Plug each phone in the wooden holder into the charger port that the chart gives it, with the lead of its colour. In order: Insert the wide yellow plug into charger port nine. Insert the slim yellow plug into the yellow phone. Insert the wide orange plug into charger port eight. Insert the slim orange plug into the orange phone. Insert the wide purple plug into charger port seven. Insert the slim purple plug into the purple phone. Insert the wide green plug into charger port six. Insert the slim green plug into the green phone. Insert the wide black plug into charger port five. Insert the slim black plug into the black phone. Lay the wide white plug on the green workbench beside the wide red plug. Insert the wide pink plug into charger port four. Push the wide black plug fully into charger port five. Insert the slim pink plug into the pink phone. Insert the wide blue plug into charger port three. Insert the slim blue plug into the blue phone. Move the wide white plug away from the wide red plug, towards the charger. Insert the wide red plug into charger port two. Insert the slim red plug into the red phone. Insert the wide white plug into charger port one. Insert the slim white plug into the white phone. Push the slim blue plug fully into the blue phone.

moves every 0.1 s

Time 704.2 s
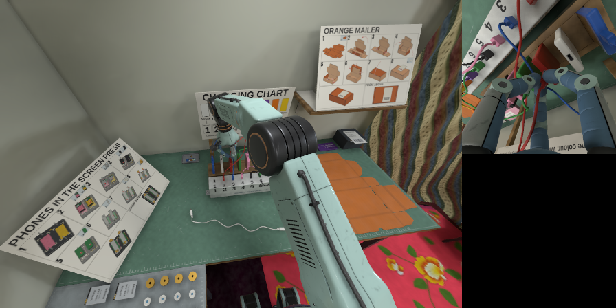C545 R502637386517598494462512592001t500495645i513507643m497504645e524554312

R500506500500504500500
R500507501499497500500
R500507501499492500500
R500508501500490499500
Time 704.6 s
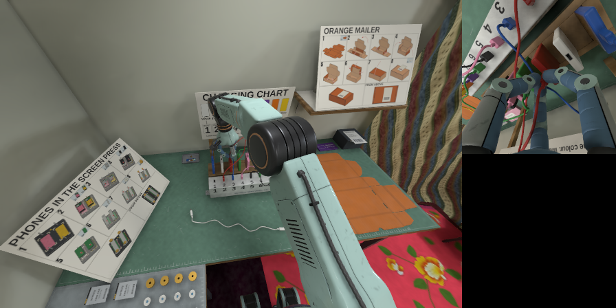C545 R502637386517598494461512591001t500495645i513507643m497504645e524554312

R500508500502496500500
R500508499502503500500
R500507500500506499500
R499506501497505498500
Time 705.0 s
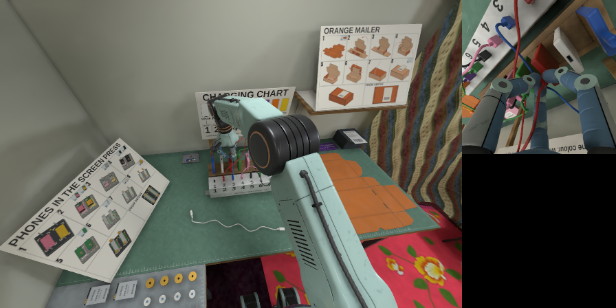C545 R502638386517599496460510591001t500495645i514507643m497504645e524553311

R500506502495501499500
R501506501495497500500
R501506500499495501500
R501506500502496502500
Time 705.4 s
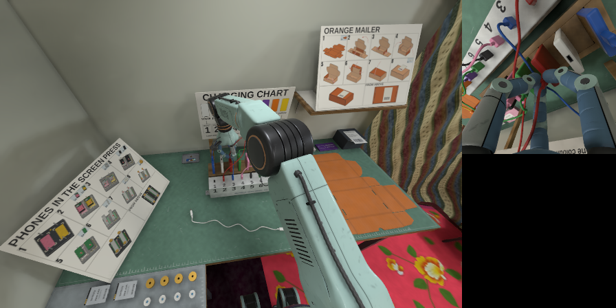C545 R502638386517598492460515590001t500495645i514507643m497504645e524556313

R500506499502499501500
R500506500501502499500
R500506500500502498500
hold
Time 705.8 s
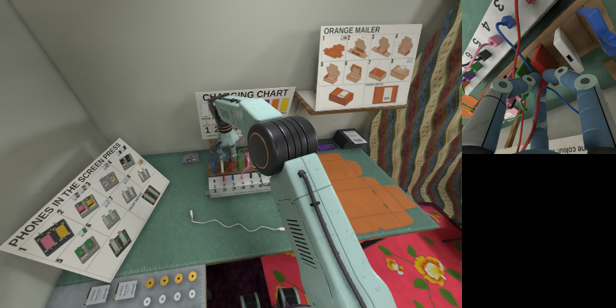C545 R502638386517598495460512591001t500495645i514507643m497504645e524554312

hold
R500504500t500520486i476488484m526483476
R500503500t500505494i488494493m510492490
R500502500t500487500i502502501m490504499
R500501500t500482502i507505503m483508502
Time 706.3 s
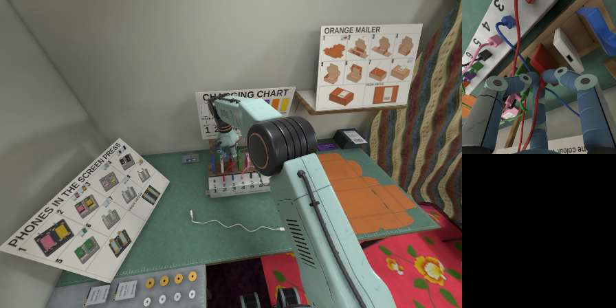C545 R502638386517598494460512591007t500489644i514507643m493504644e524554312

Ri509507504m483510503
Rt500491502
R500498500i503502501m495503501
R500495500
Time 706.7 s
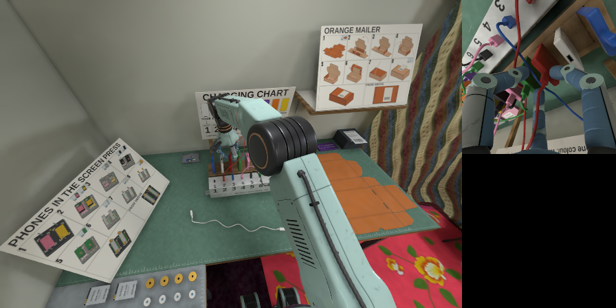C545 R502637386517598494460512591033t500476647i521513647m478512647e524554312

R500490500
R499486499
R497481499
R495478499
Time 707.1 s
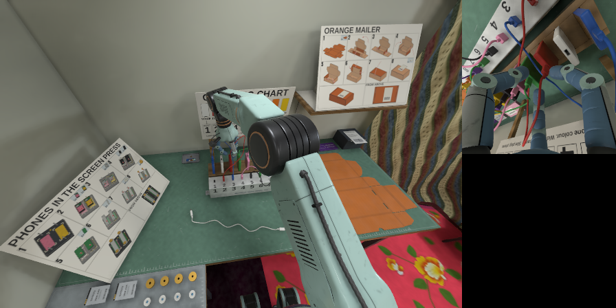C545 R501630385517598494460512591033t500476647i521513647m478512647e524552311

R497486499
R499495500
hold
hold
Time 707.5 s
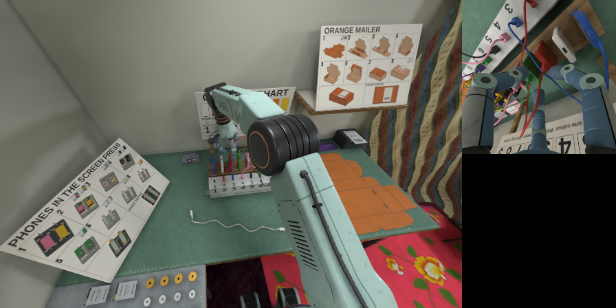C545 R501628385517598494460512591033t500476647i521512647m478512647e524552310

R495489499
R489477496
R485472484
R483475470
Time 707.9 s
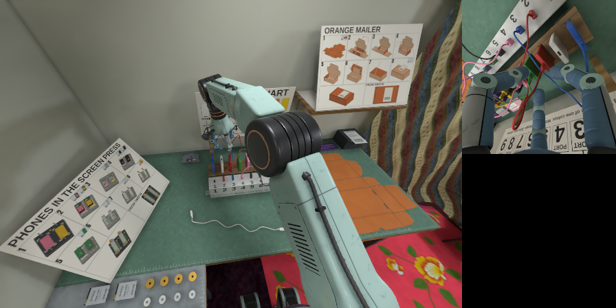C545 R496618380517598494460512591033t500476647i521512647m478512647e523549307

R485485457
R489499450
R490506447501497502500
R489509448504493505500
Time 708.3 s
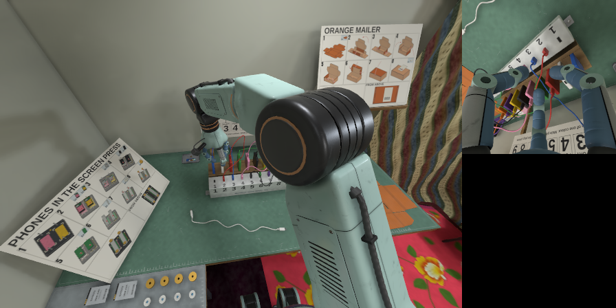C545 R490618359515599497457509590033t500476647i521512647m478512647e525533293

R485515451505492506500
R480522456505491506500
R474530464506491505500
R471534471506492505500
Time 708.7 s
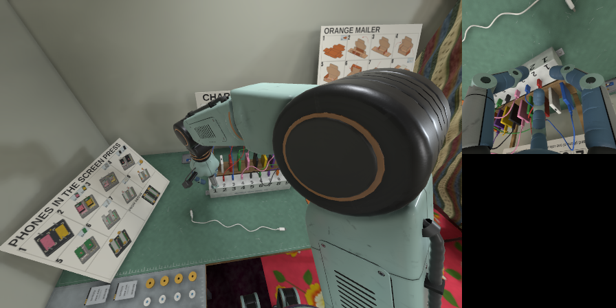C545 R480629341507599509445497583033t500476647i521512647m478512647e527524280

R469537474506492505500
R469538475506491505500
R471541478506491505500
R475542482506492505500
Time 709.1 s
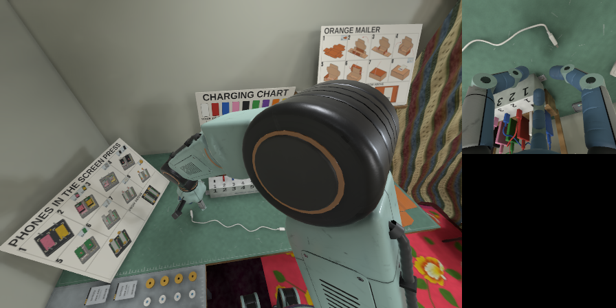C545 R467646331499598518435486575033t500476647i521512647m478512647e520526280

R481541489506493504500
R488536495505495503500
R493527498
R495518500
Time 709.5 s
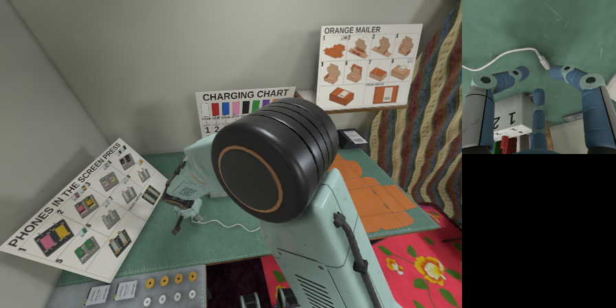C545 R463659329495597523431480570033t500476647i521512647m478512647e512532283

R498510501
hold
hold
R500500500
Rt500504501i498499500m503498501
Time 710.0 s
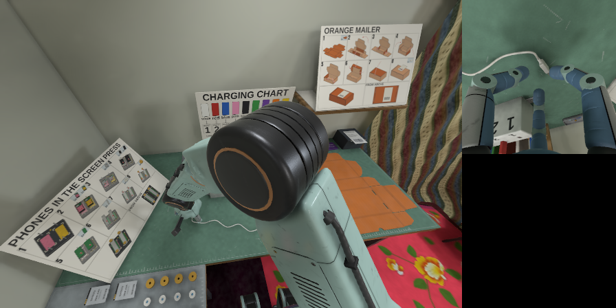C545 R462662329495597523432479570033t500476647i521512647m478512647e510533284

hold
Rt500504501
Rt500504501m503498501
Rt500505500m503498500
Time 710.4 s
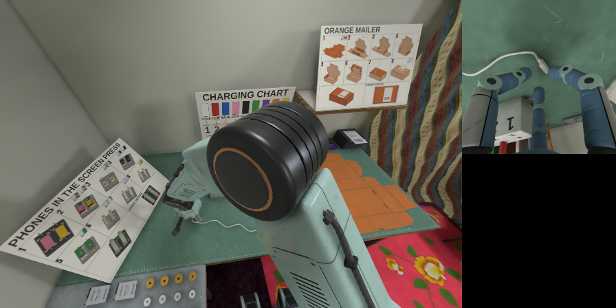C545 R462662329495597523432479570027t500480648i520511647m481511648e510533284

Rt500506500
Rt500507499m504498500
Rt500506499m504498500
Rm504498500
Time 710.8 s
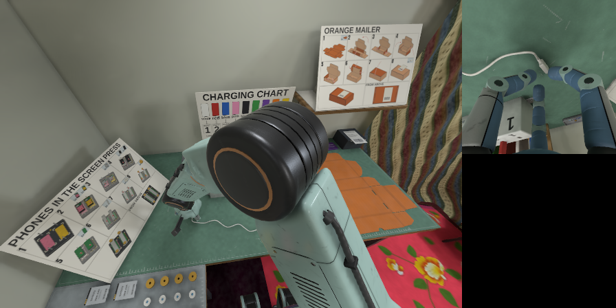C545 R462662329495597523432479570018t500488648i520511647m485508648e510533284

Rt500502499m505497499
Rm505497498
hold
hold
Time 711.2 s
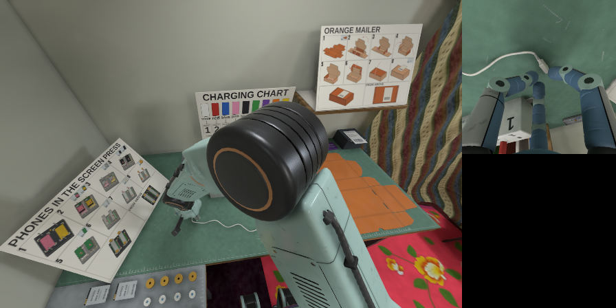C545 R462662329495597523432479570013t500490647i520511647m490505647e510533284

R499506503500497500500
R499513506500495501500
R499516506
R499514503500499500500
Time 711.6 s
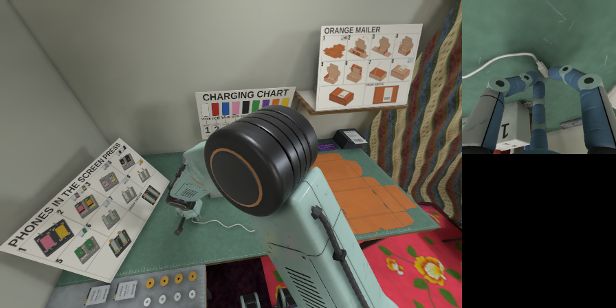C545 R462665331493597523429479567012t500490647i520511647m491505646e509536287

R499512500
R500509500
R501505500
hold
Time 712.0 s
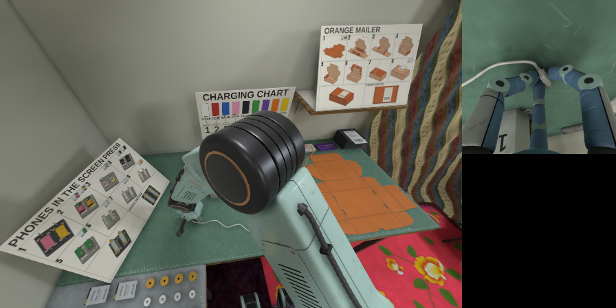C545 R461670331493597523428479567012t500490647i520511647m491505646e507539288

hold
hold
Rt500505500i496497500m504498500
hold
Rt500505500i495497500m504498500
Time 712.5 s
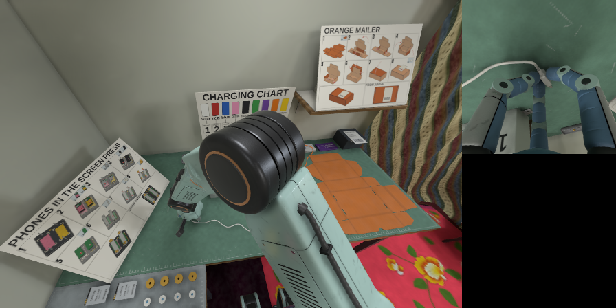C545 R462670331493597523428479567008t500493647i517510647m493505647e507539288

Ri495497500m504497500
Rt500504498i496498498m505497497
Rt500507495i492495495m509494494
R500501500t500508495i491495495m509494493
Rt500509496m510494494
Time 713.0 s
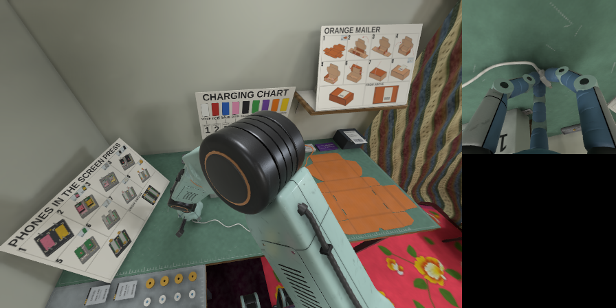C545 R462670331493597523429479567005t500494647i516509646m494504647e507539288

Ri491495496
hold
hold
R500497500
